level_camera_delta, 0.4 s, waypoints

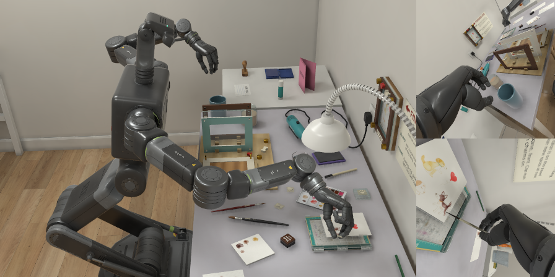R 327 1033 1098, -6 72 -69, 99 -7 -16, 3, tips 15 36 125, 24 53 125, 6 55 125, -10 40 65, -21 39 58. L -44 900 2014, 21 96 -20, -70 29 65, 22, tips 15 -28 124, 24 -65 125, 6 -65 125, -10 -41 66, -21 -39 60. Base. Camera 1117, -3 53 85, 100 5 0

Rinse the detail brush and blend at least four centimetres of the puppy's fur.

R497496503500500500497t500502499i500498500m500500500r500500500l501500501 L500500500500500500501t500500500i500500500m500500500r500500500l499500500 B500500500
